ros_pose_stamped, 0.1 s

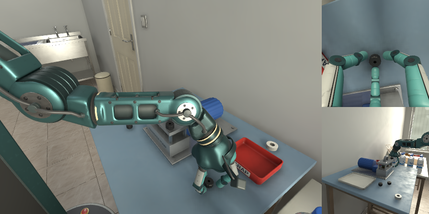R 597 181 21, 0 0 -100, -100 -8 0, 37, tips 0 -27 153, 23 13 152, -23 13 153. Base. Camera 591 -112 435, -32 79 -52, 94 33 -6
pose: {position: {x: 0.5972, y: 0.1810, z: 0.0211}, orientation: {x: -0.733, y: 0.680, z: 0.001, w: 0.001}}
gripper: {position: 0.0371}
thumb: {thumb_x: 0.0000, thumb_y: -0.0270, thumb_z: 0.1525}
index: {index_x: 0.0232, index_y: 0.0134, index_z: 0.1523}
middle: {middle_x: -0.0232, middle_y: 0.0134, middle_z: 0.1525}
base: {forward: 0.0000, left: 0.0000, turn_left: 0.000}

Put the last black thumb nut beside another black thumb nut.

pose: {position: {x: 0.5949, y: 0.1828, z: 0.0398}, orientation: {x: -0.729, y: 0.685, z: 0.001, w: 0.001}}
gripper: {position: 0.0378}
thumb: {thumb_x: 0.0000, thumb_y: -0.0276, thumb_z: 0.1522}
index: {index_x: 0.0232, index_y: 0.0139, index_z: 0.1522}
middle: {middle_x: -0.0234, middle_y: 0.0136, middle_z: 0.1526}
